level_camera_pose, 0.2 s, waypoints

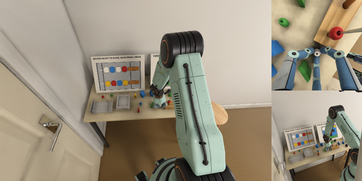R 189 742 498, 23 97 12, 3 12 -99, 18, tips 0 -17 147, 15 9 147, -14 8 146. Base. Camera 1519, 0 75 66, 100 0 0
R547685375523597512503512401018t500500500i500500500m500500500 B500500500

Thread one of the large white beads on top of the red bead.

R547686375523597513503512401015t500502498i497498498m502499499
